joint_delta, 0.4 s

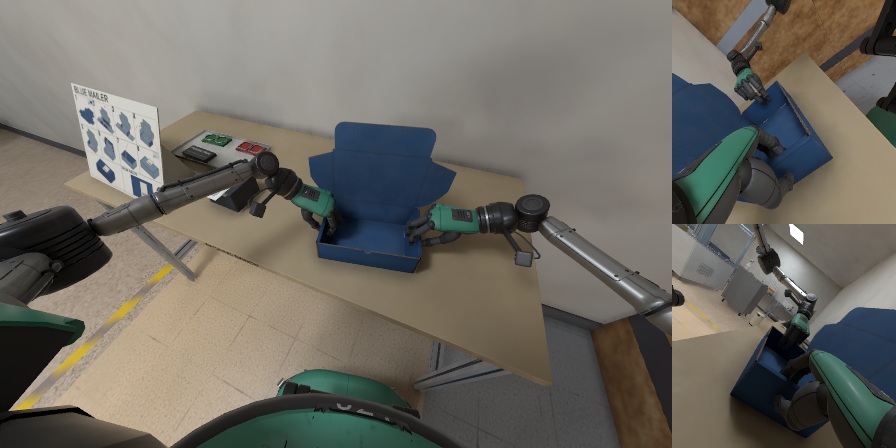R joints 42 49 -49 87 121 -61 -81, 470 -122 850, 2 45 -89, 5 89 45, 9, tips 16 38 122, 24 62 125, 5 63 124, -11 43 56, -22 41 51. L joints 60 49 -68 91 105 -59 -66, 478 116 841, 4 -11 -99, 2 99 -11, 8, tips 15 -37 121, 22 -60 124, 5 -59 123, -10 -43 56, -22 -42 51. Torso joints 262. Base. Head 10 45. Camera 121 13 1310, 62 13 -77, 17 -98 -2

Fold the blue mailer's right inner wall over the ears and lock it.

R560504444528420513590491t502521491i497487495m500487493r500500500l500500500 L496485493471505489494492t501491497i500500500m500500500r500501503l501500501 T499 B500500500
